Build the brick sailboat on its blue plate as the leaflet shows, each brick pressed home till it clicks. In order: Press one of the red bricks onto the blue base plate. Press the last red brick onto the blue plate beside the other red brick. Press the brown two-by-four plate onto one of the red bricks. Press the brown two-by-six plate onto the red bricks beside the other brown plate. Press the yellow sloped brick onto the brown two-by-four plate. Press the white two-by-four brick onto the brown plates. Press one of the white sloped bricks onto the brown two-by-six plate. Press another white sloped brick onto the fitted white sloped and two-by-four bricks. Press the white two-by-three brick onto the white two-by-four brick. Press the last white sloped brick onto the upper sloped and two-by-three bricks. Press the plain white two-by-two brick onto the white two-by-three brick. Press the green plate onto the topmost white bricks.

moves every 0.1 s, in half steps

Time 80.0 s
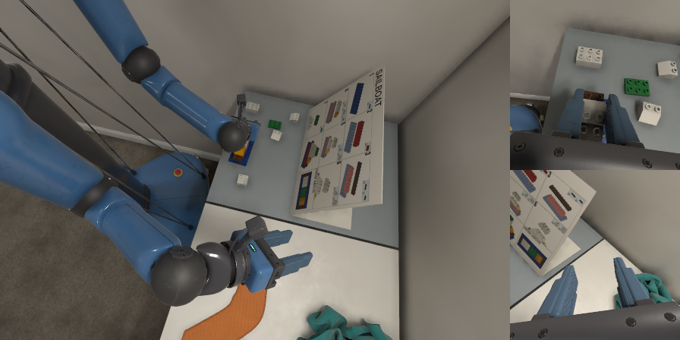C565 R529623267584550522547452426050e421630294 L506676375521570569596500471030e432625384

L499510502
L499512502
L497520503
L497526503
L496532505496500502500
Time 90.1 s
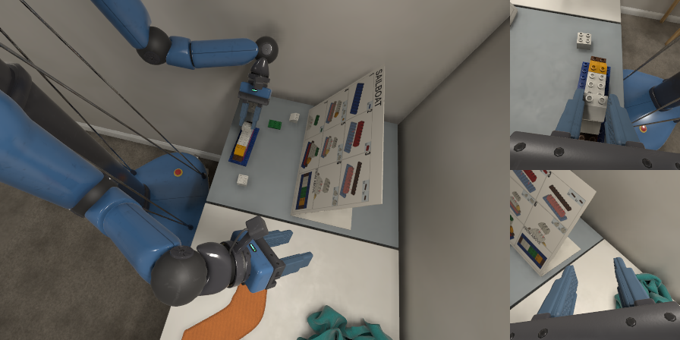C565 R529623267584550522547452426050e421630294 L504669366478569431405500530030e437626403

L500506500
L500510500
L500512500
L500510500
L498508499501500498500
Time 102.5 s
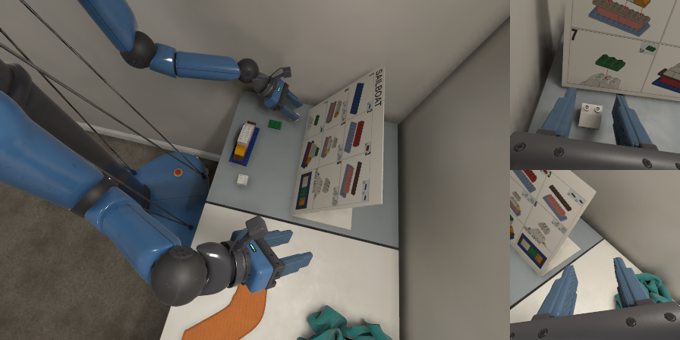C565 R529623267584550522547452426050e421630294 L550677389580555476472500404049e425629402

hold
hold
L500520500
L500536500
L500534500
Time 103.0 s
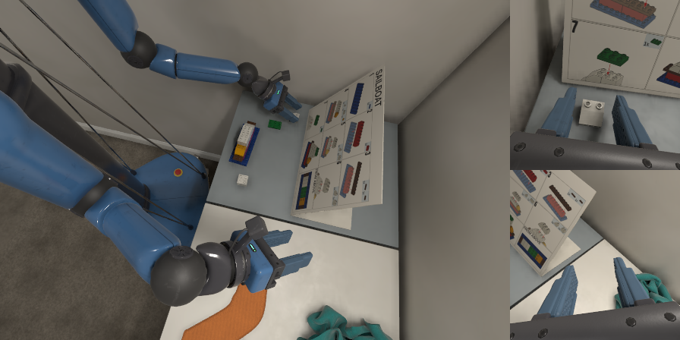C565 R529623267584550522547452426050e421630294 L550681389581555477473500404049e426628402

L499524502500500500460
L499514502500500500460
L500506500500500500460
hold
L500502500500500500463
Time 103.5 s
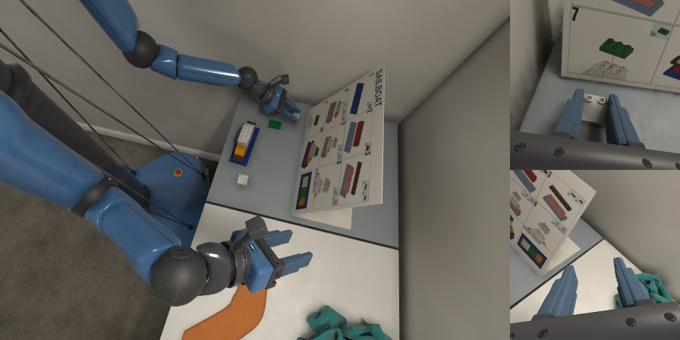C565 R529623267584550522547452426050e421630294 L550684389581554477473500404031e427628402

hold
L498498499499502502500
L493478489501508506500
L486460479502518510500
L476464460503534515500
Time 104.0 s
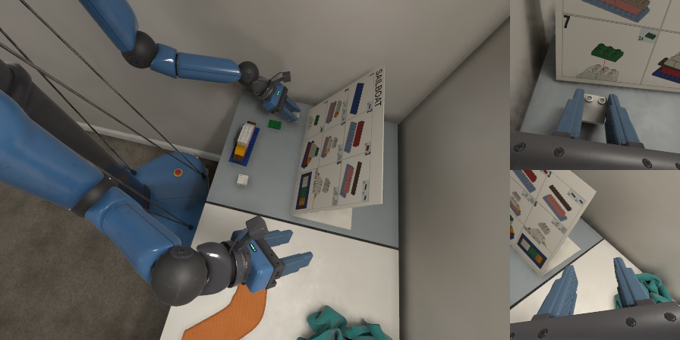C565 R529623267584550522547452426050e421630294 L549681387578557474468500405030e426628402

L464478446504548521500
L455482438502556520500
L448482440500560516500
L444478445498560512500
L441468449497560507500
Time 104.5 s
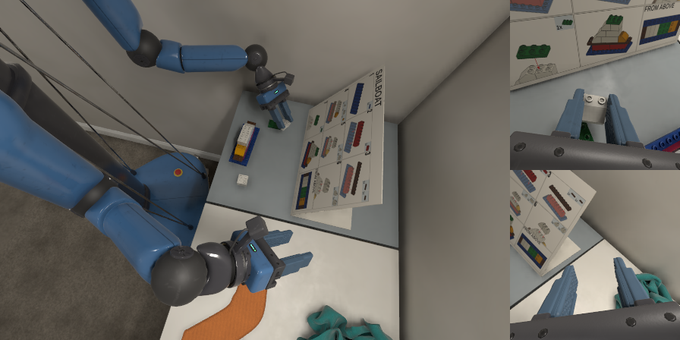C565 R529623267584550522547452426050e421630294 L538674373549568445429494430030e430628402

L436462456495562503500
L435458463492562501500
L434454470488562498500
L432452476488560496500
L432456486485560493500
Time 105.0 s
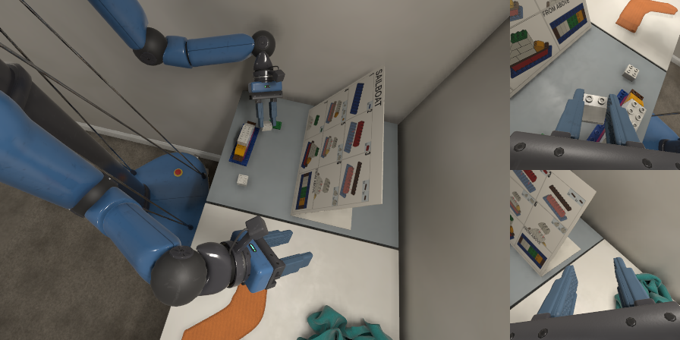C565 R529623267584550522547452426050e421630294 L518661362506564423401492485030e434626403

L433464494483560492500
L436486500485554490500
L445512504486546492500
L468536505491530495500
L490548502
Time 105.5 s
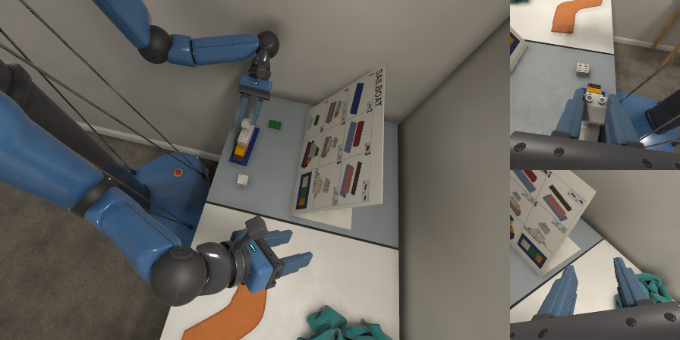C565 R529623267584550522547452426050e421630294 L503659362476555420404500528030e438625404

L498534499
hold
hold
hold
hold
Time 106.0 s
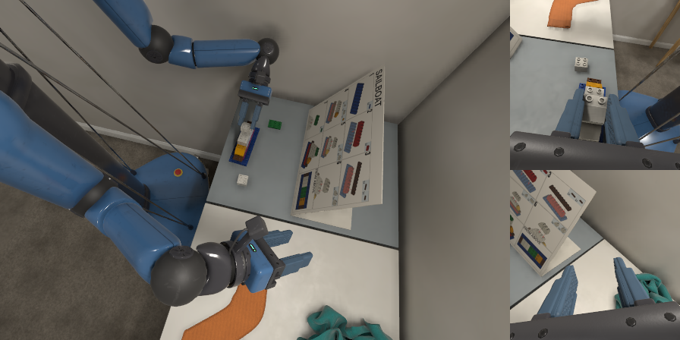C565 R529623267584550522547452426050e421630294 L503664362475555420405500530030e438625404

L500508500
L500512500
L500512500
L500510500
L498508499
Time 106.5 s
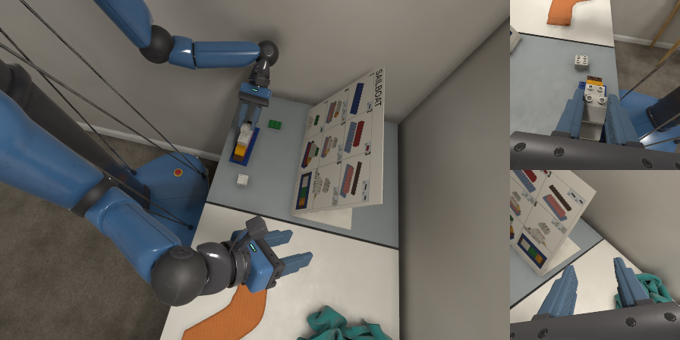C565 R529623267584550522547452426050e421630294 L503666362475554420405500530030e438625404

L498508499
L497514500
L496520499503500500500
L496524499
L494524498
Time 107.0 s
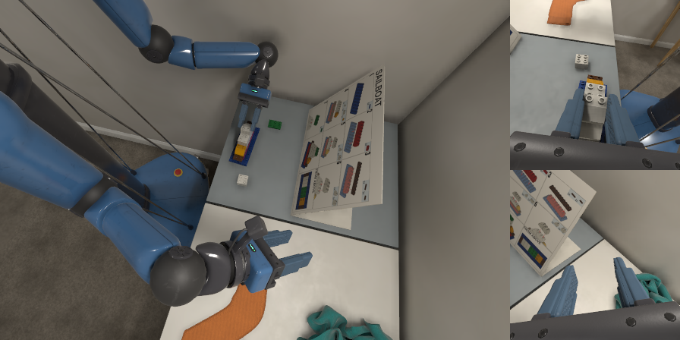C565 R529623267584550522547452426050e421630294 L503667362475554420405501530030e439625404

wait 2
L494526498
hold
L496524499
L498514499503500500500
L500504500500500500510
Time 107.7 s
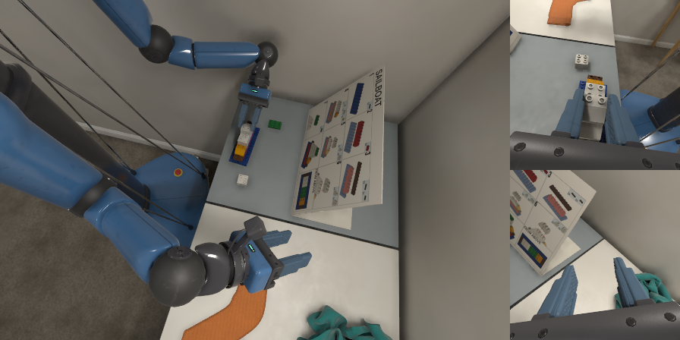C565 R529623266584549522547452426050e421630294 L503667362475554420405501530030e439625404

hold
L500502500
hold
hold
hold
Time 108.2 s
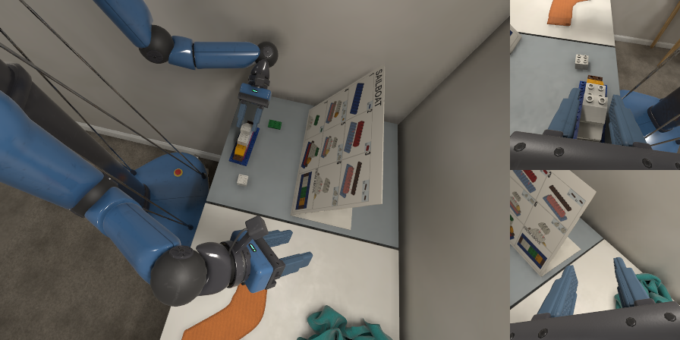C565 R529623267584550522547452426050e421630294 L503667362475554420405501530040e438625404

R499506504502498501500 L500498500500500500509
R489524527506490502500 L500470500
R477546554511480506500 L498438499501498498500
R466566578514472511500 L494426498505488491500
R459578593516466515500 L487436497508474483500
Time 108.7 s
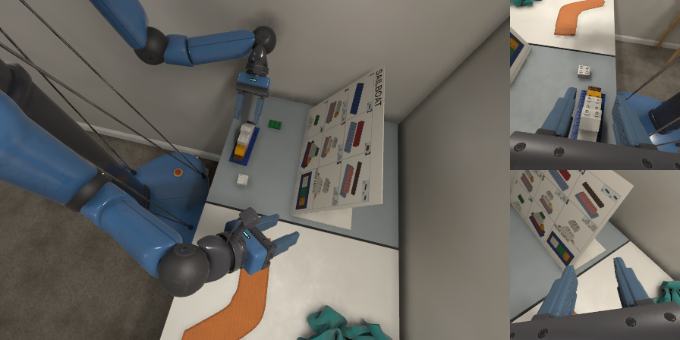C565 R524634280576552540562462431050e417630297 L502654362483557420403505524049e435626404

R454582599516462515500 L479486504512464476500
R454582599515462517500 L474538513515458469500
R454584599513464518500 L471552526519458464500
R453584596512464520500 L468540536522460464500
R455582594512464520500 L465520546523462462500
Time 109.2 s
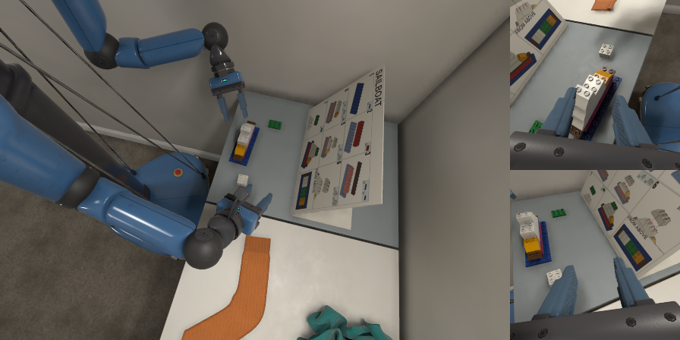C565 R512657307547555569587483454050e411629299 L495660368532567433407534490049e401630401

R455582594509464520500 L462504554527466460500
R458578587508466519500 L459482560530468460500
R463572575506470518500 L457462563531470461500
R473560553504478514500 L457448563530474463500
R484548533501486508500 L461440558530478465500
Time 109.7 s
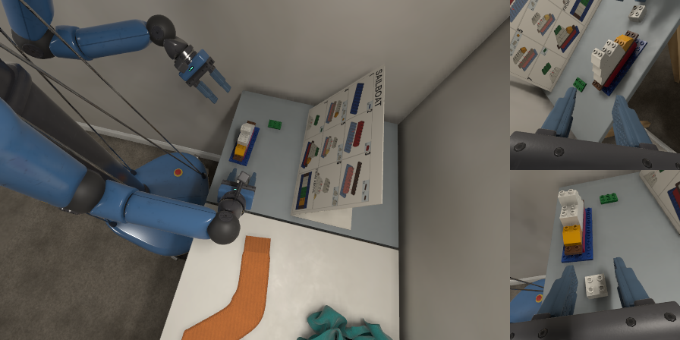C565 R502674327520556581597498477050e414630296 L484653384568563463428567482049e365618397

R493528515 L469444545524484473500
L478456531518490481500
L489478517509494489500
L496496505
L500502500500500500500
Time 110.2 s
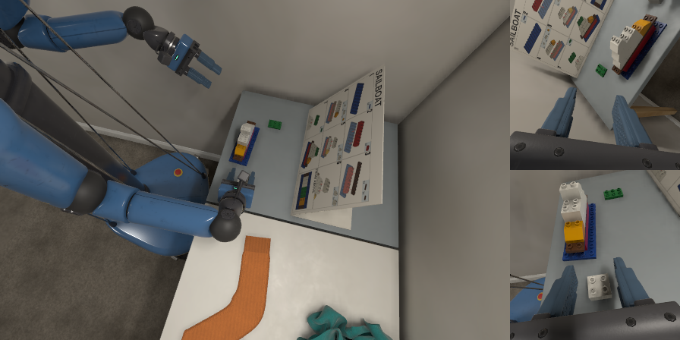C565 R501678328517556581598500480050e414630296 L479643391580556478441579486049e353610396

hold
R500506500
R500520500
R502532501
R502532501
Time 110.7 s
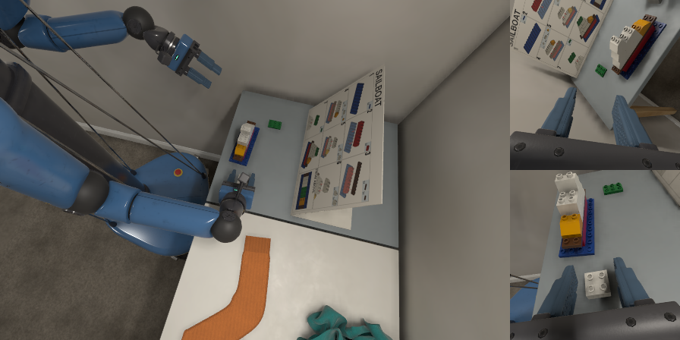C565 R502682329517556581598500480050e415630295 L479643391580556478440579486049e353610396

R500526500
R498516499
hold
hold
R500502500500500500460
R500502500502500501460
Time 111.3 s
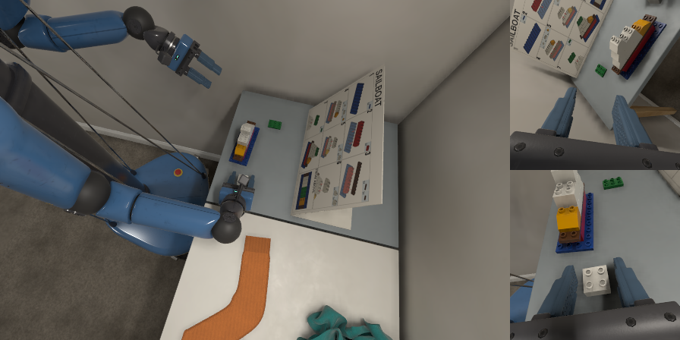C565 R502684328517556581598500480050e416630295 L479643391580556478440579486049e353610396

R500502500502500501460
hold
R500500500498500499460
R500500500498500499469
R499498502
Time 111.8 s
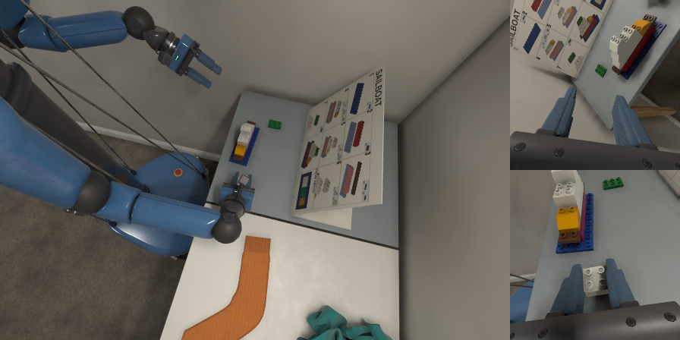C565 R502684328517556581598500480031e416630295 L479643391580556478440579486049e353610396

R501476506
R500452513
R500438538502504501500
R498432566502506501500
R499434581500508500500
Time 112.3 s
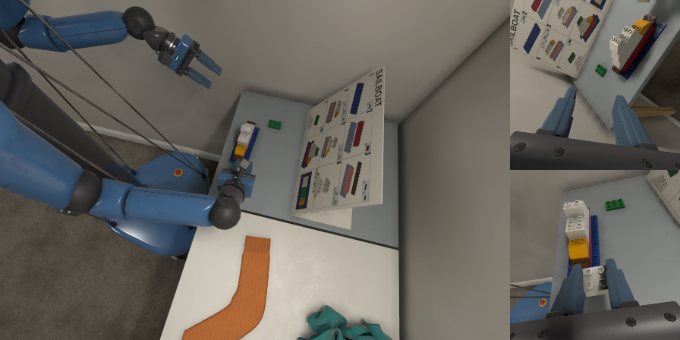C565 R502673335518556581597500478031e412629295 L479643391580556478440579486049e353610396

R499440587501508498500
R500448582503508500500
R499460571503508500500
R501482552
R501500534500504500500
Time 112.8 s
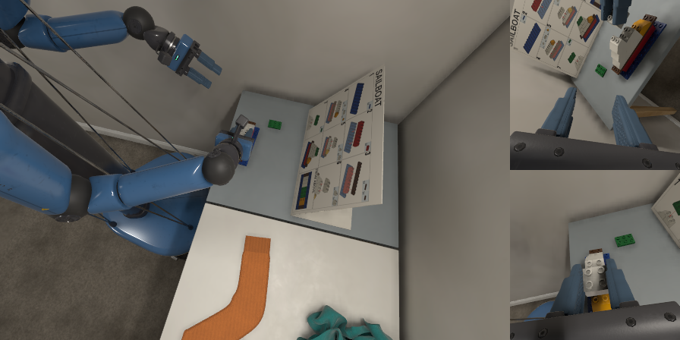C565 R502659357524556579596500471031e410629292 L479643391580556478440579486049e353610396

R499506517
hold
hold
hold
hold
R501512498
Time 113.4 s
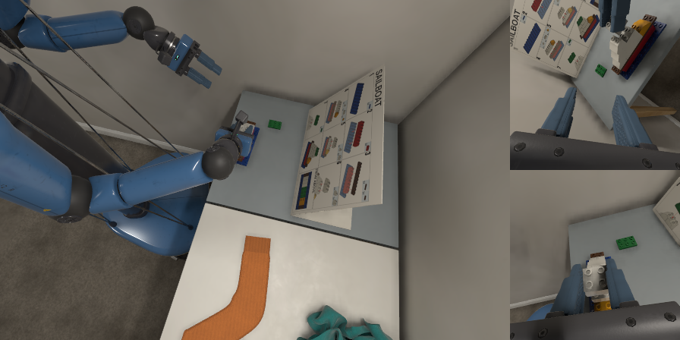C565 R502659359525556579595500470031e410629292 L479643391580556478440579486049e353610396

R501524498
R502528501
R499524502
R500518503
R500512503
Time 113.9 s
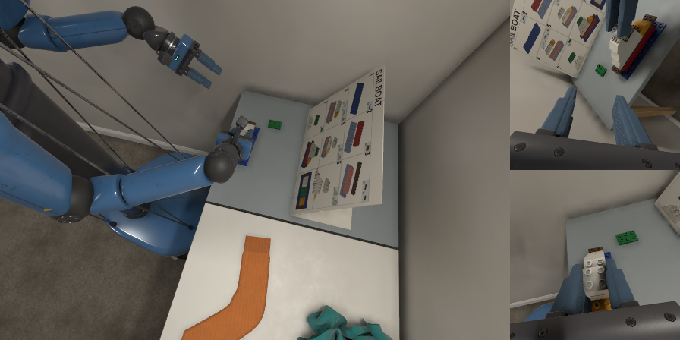C565 R502665359525556579595500470031e410629292 L479643391580556478440579486049e353610396

R502510501
R500508500
R500508500
R500510500
R498514499
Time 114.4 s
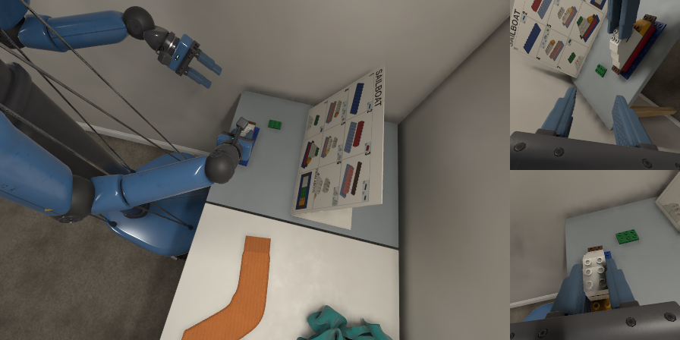C565 R502666360525556579595500470031e410629292 L479643391580556478440579486049e353610396

R497522500499500502500
R497526500496500502500
R497526500
R496528499
hold
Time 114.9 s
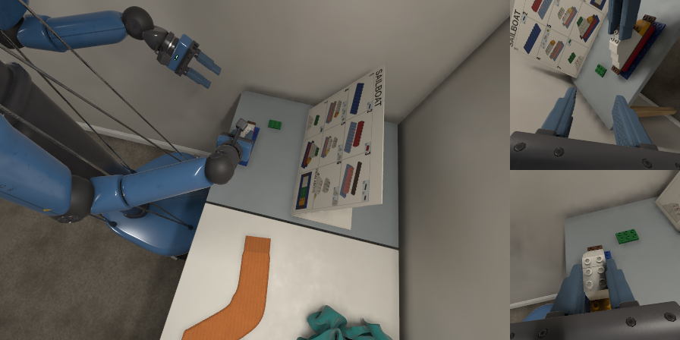C565 R502667360526555579595499470031e411629292 L479643391580556478441579486049e353610396

hold
R497516500497500503500
R500506500499500502510
R500502500500500500500
hold
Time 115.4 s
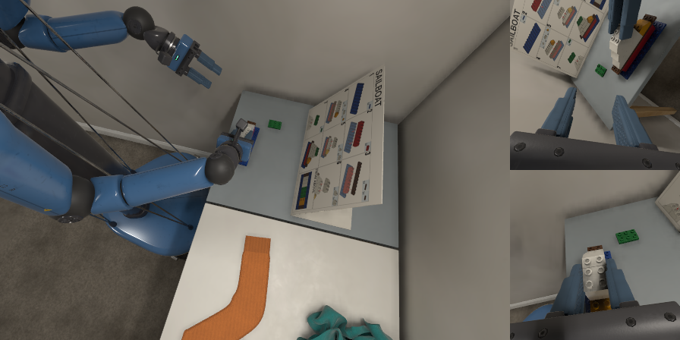C565 R502667360526555580595499470031e410629292 L479643391580556478440579486049e353610396

hold
hold
hold
R500498500500500500509 L504506501497498500500
R499472494498502499500 L520524501489490504500
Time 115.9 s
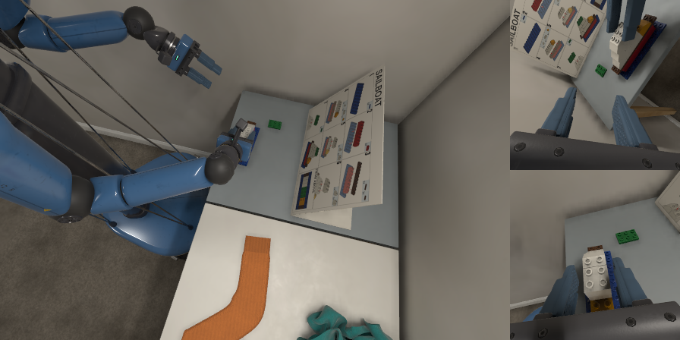C565 R502667360526555580595499470050e410629292 L479643391580556478440579485049e353610396

R495446481497506495500 L537542502478482508500
R484450443487518484500 L557558502467474512500
R473468406479528475500 L570568502459468513500
R462472387474532469500 L577566498456466513500
R458468386472532467500 L577562493456464513500
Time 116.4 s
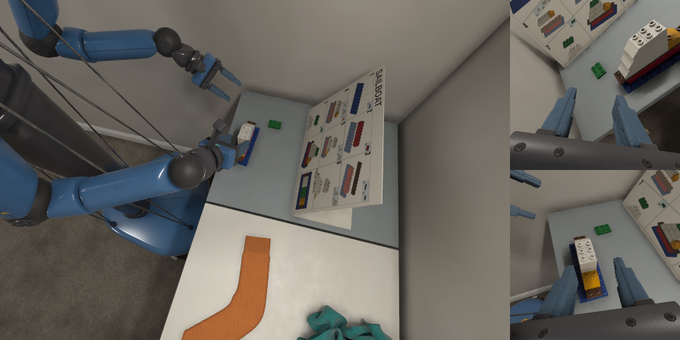C565 R496655341549559564586478454050e389624288 L496658391579558479441561447049e369621400

R458460396474530469500 L582558491456464513500
R464454411474526471500 L586554489456464513500
R472458433478518480500 L587548485455464515500
R481468454486512486500 L586542479456464513500
R490484474492506491500 L583534477460466511500
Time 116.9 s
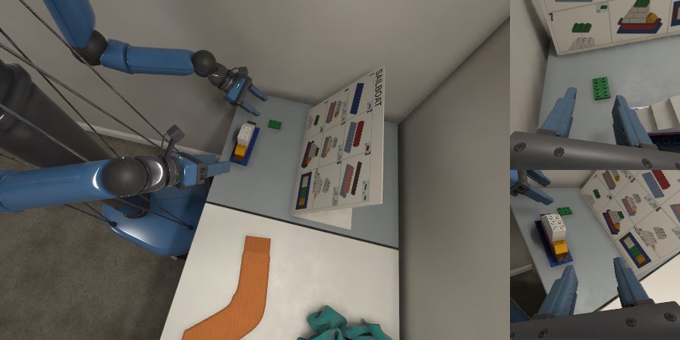C565 R487643320572556540568451446050e365611289 L519672387578560481461524411049e394629403

R496496492497502497500 L574530478463470511500
L555530483471476507500
L536530488482484503500
L516518493490494502500
hold
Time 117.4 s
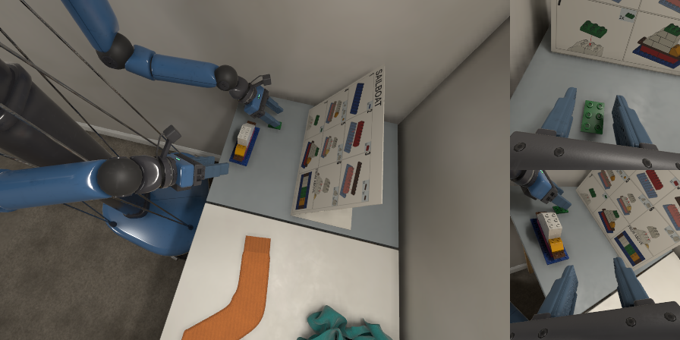C565 R487643319573556538567449446050e364610289 L533679382578560482477500403049e409630402

L499502502500500500500
hold
L498506499
L498516499
L500528500
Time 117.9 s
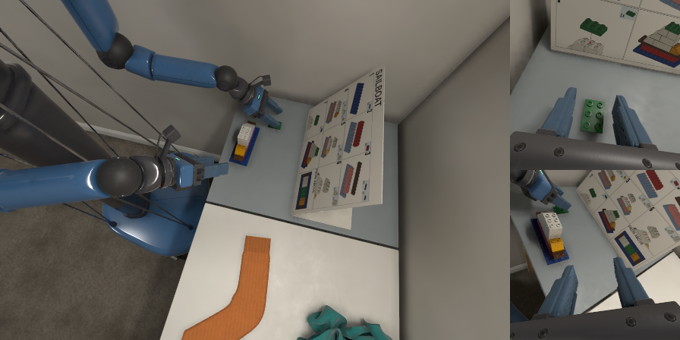C565 R486643319573556538567449446050e364610289 L532680382578560482477500403049e409630402

L500530500
L499526502
L499516502
L500508500500500500460
L500506500500500500460
